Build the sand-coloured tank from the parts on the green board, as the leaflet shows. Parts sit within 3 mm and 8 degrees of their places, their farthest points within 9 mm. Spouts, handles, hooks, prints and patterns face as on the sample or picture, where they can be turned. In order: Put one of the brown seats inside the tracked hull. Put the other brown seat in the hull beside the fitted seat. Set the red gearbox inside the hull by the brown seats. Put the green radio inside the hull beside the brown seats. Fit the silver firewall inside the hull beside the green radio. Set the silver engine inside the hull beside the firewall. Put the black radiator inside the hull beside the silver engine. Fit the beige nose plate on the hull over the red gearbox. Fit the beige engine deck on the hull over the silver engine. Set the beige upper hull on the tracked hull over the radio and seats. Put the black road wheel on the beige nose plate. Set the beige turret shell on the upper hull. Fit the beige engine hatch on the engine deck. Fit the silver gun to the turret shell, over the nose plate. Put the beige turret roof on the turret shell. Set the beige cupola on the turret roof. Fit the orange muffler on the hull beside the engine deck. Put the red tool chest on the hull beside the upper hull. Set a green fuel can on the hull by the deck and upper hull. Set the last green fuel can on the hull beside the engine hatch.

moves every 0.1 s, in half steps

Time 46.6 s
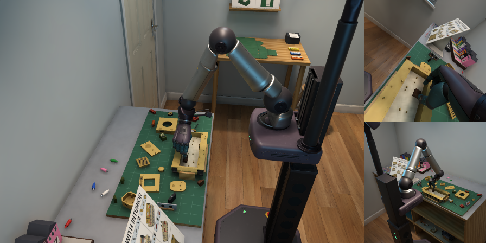C535 R505725508500600499478499402016t515525625i515569625m507543574r490541565l479539559e539595515

R533470440500544500500t500499500
R543482427500542500500
R547490422502540499500
R547496418502538499500
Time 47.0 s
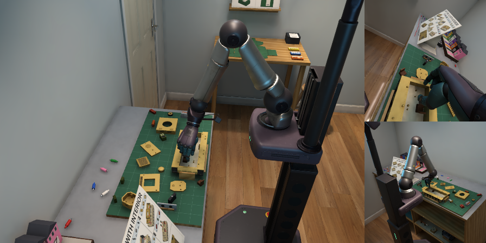C535 R510721496499600499456499410017t515524625i515569625m507544574r490540566l479539560e547588511

R549502417502540499500
R544508426502542499500
R537514443500542500500
R525522464500536500500
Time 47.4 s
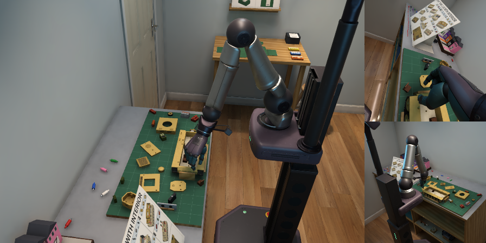C535 R517722483500600500436500423017t515524625i515569625m507544574r490540566l479539560e551585504

R514532482500524500500
R507532497500514500500e475526461
R503522501
hold
